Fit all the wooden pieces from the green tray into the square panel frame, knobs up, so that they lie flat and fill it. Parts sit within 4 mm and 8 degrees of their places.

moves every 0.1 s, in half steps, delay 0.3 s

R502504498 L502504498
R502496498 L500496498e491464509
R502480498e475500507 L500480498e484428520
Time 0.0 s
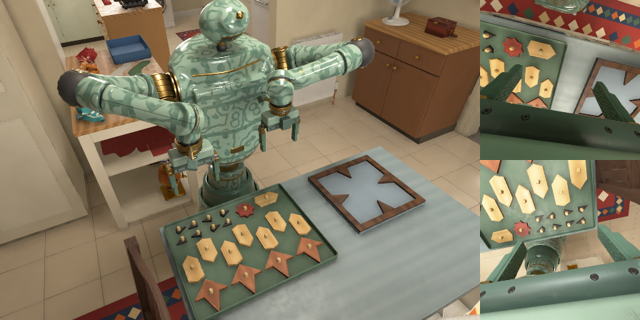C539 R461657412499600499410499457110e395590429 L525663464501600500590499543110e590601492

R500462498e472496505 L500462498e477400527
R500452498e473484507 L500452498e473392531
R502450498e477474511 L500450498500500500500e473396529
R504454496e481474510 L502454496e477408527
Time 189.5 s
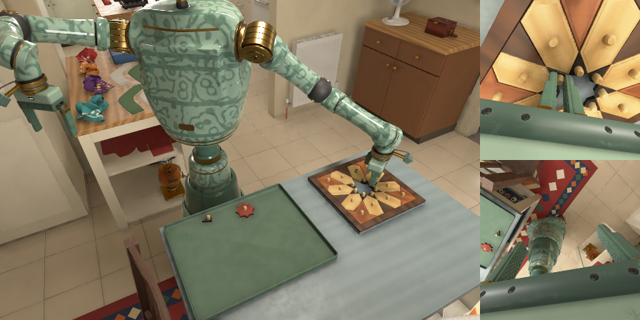C539 R364623434499600499403499526110e325569491 L613712463499600499442499419011e564641513

L498490496
L497472494
L484464482500498500500
L459470458500494500500
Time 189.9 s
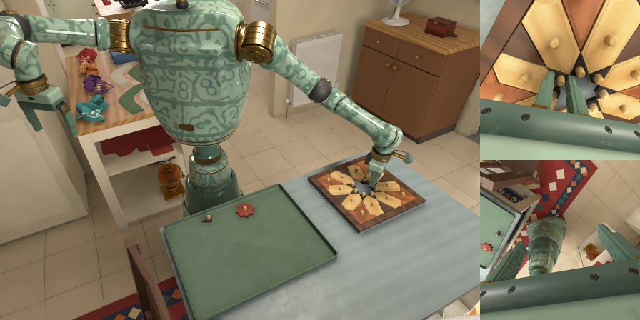C539 R365623434499600499403499526110e325569491 L613712464499600500442500419019e564641513

L435482441500488500507e487510511
L420494430500482500500
L412502427500480500500
L408504430500480500500
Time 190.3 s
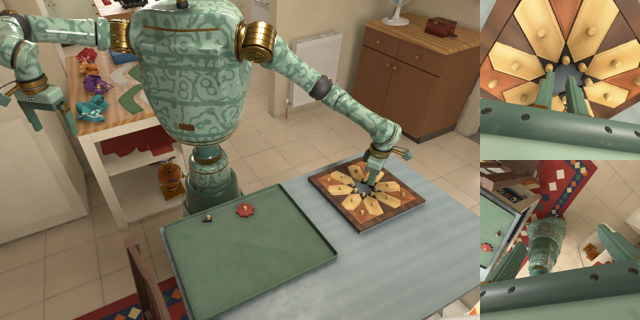C539 R365623434499600499403499526110e325569491 L607705459500600500444500417019e565639514

L406504432500480502500
L404504436498480502500e483520490
L401504438498480502500e479522488
L397504445500480502500e479522488
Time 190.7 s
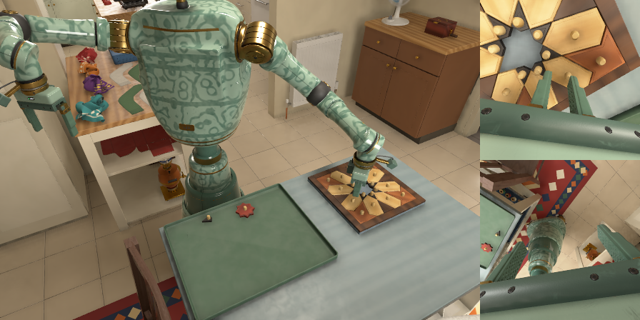C539 R365623434499600500403499526110e325569491 L589705445501600500456501410026e563643510

L396504447500480502500e478520486
L394504453500480502500e476522486
L393504457500478502500e475522489
L391504462500478502500e471524489
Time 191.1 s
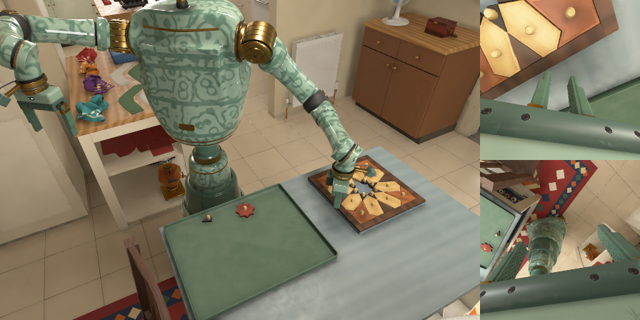C539 R365623434499600499403499526110e325569491 L572705435501600500468500405026e560647503

L392504466500480502500e467524490
L390504472500480502500e463526492
L389504478500480500500e457526495
L388504484500480500500e453526497
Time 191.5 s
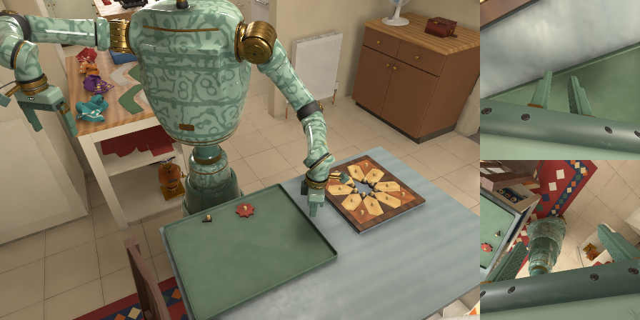C539 R365623434499600500403499526110e325569491 L547705425501600500484500401026e554653495

L386504488500480502500e448526500
L386504492500478502500e444526502
L387502498500478500500e440524505
L390502502500480500500e435522509
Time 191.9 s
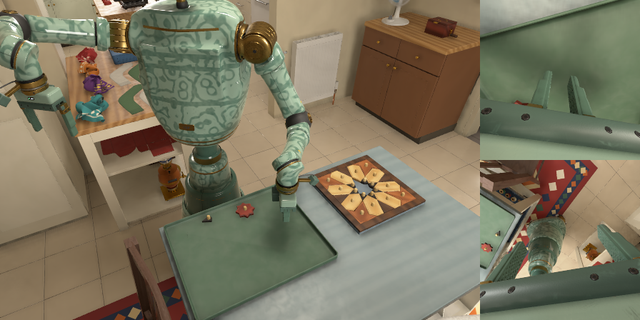C539 R365623434499600499403499526110e325569491 L524705422501600500499500400026e543659489

L388504508500480502500e429520516
L389504512500480502500
L389504516500480500500
L390504520502480500500
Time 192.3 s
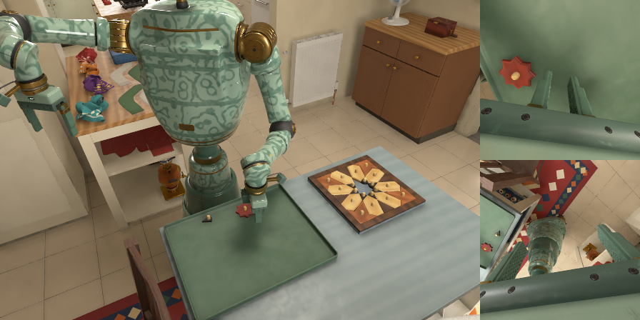C539 R365623434499600500403499526110e325569491 L501705422501600500514500401026e529664485

L394506522502480500500
L400508523500480502500
L416514521500482502500
L439524517500484500500
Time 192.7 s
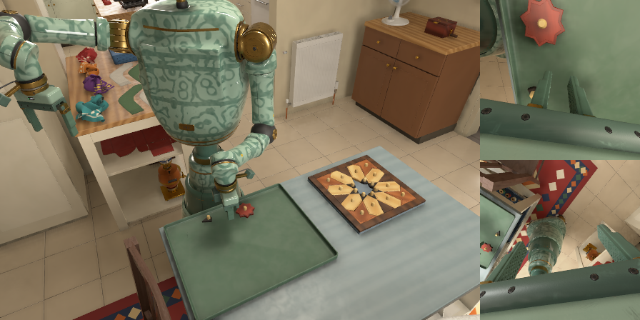C539 R365623434499600500403499526110e325569491 L478705426501600501528501404026e512667485

L467526508500490500500
L486518502
hold
hold
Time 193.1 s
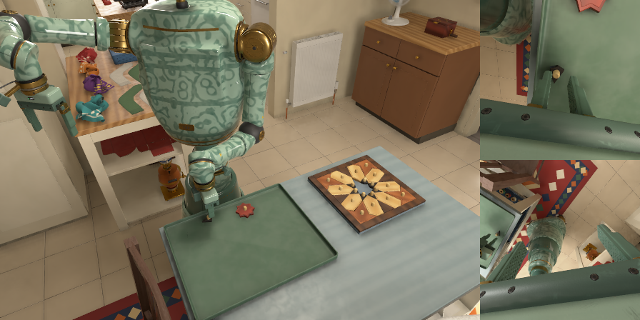C539 R364623434499600499403499526110e325569491 L463708431501600501540500408026e501667487

hold
hold
L498518498
L498532498
L498534498
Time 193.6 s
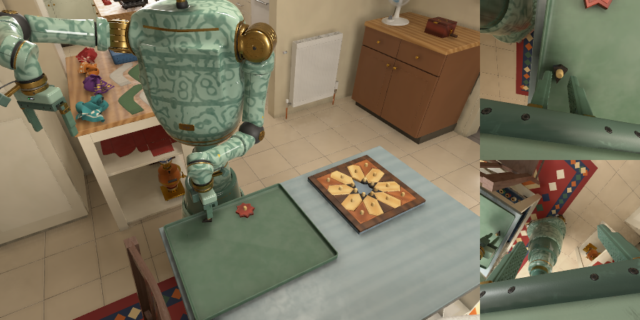C539 R364623434499600499403499526110e325569491 L462709431500600501541501409026e501667487

L498526498
hold
hold
hold
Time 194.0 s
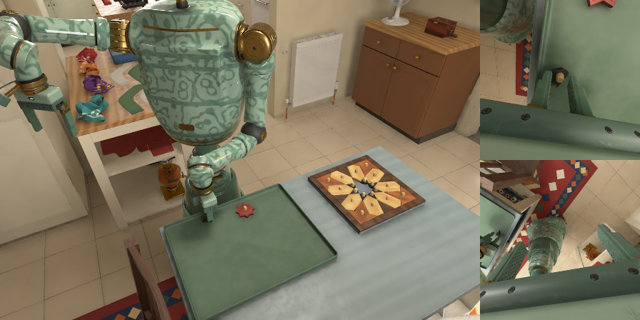C539 R365623434499600499403499526110e325569491 L462713431501600501541501409026e503667486

L500506498500500500474
hold
L500504496
L500504496
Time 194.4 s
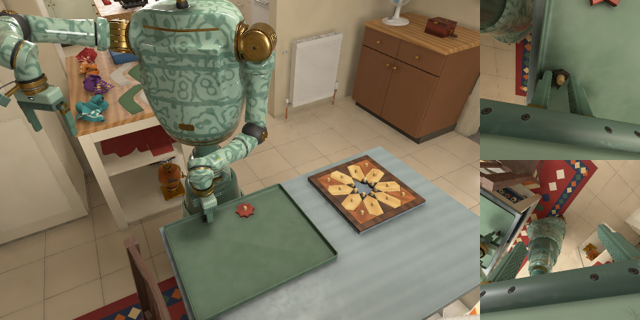C539 R364623434499600499403499526110e325569491 L462714431500600501541501409026e504667486

L500492496
L500472498
L516456496500502500500
L544450495500506500500
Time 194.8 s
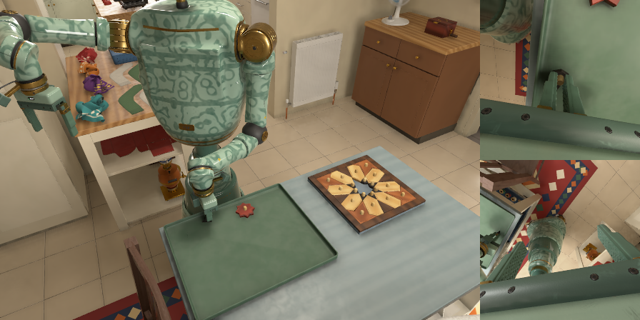C539 R364623434499600499403499526110e325569491 L462714431500600501541501409011e504667486

L576460494500514498500
L602482495502526498500
L614498496502534498500e594500530
L619504499500538500500e614494530
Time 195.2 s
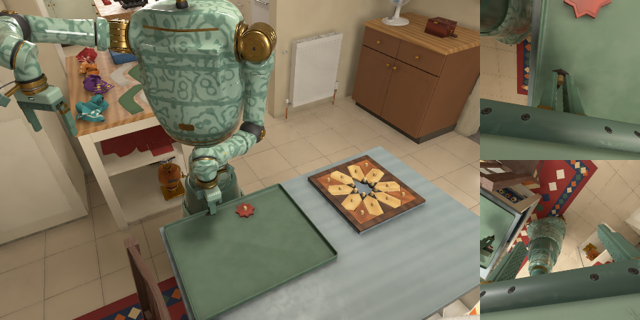C539 R364623434499600499403499526110e325569491 L467704431499600500538500407011e502667488

L619504503500538500500
L617506505500538500500
L616504509500538498500
L616504511500538498500e605458555
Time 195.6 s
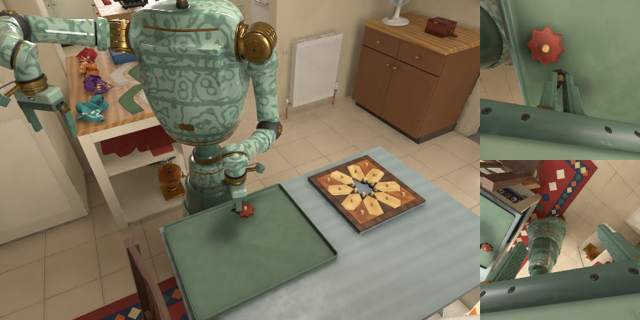C539 R365623434499600500403499526110e325569491 L491702431500600500515500401011e517667491

L616504515500538500500e593454562
L615504520502538500500e584450567
L615504524500538498500e574448572
L613504526500536498500e561446576
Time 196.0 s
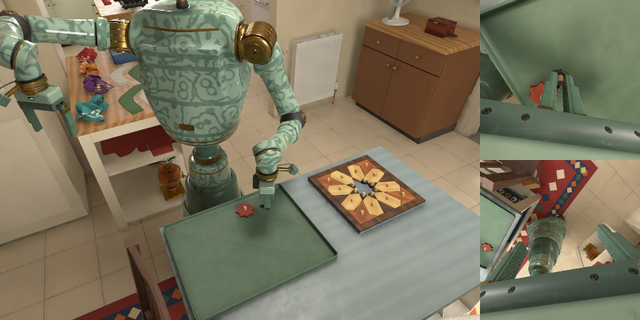C539 R365623434499600499403499526110e325569491 L512703433501600500490500400011e539661496

L614504530500536498500e549448579
L612502534500538498500e537448578
L611502538502538498500e527452578
L609502540502538500500e518456572
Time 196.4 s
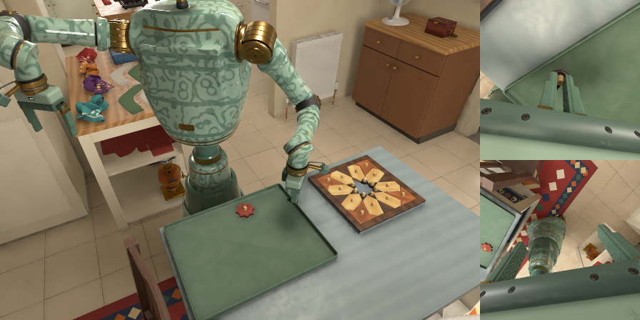C539 R365623434499600499403499526110e325569491 L539703439500600500461500408011e554652505

L609504544502538500500e512460569
L608504549500538498500e505464568
L604504551500538498500e499468563
L602504553500538500500e496472555
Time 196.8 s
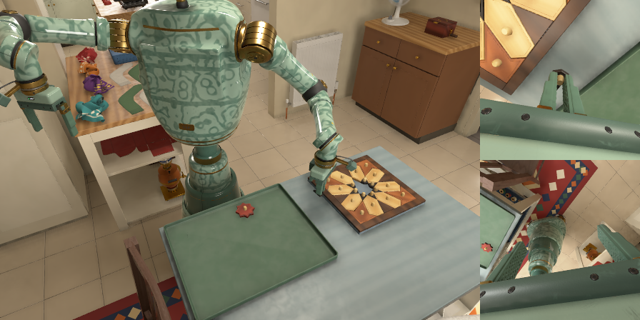C539 R365623434499600499403499526110e325569491 L562703448500600500438500422011e561643516

L599504556502538500500e495474547
L590506554502538498500e494478541
L575512546502532498500e494486533
L554520534500520500500e490496523
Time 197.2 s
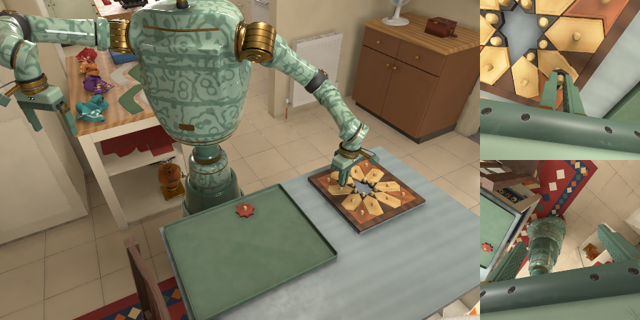C539 R365623434499600499403499526110e325569491 L584703459499600500419499441011e563637524

L530522521500508500500e488502517
L511514507
hold
hold
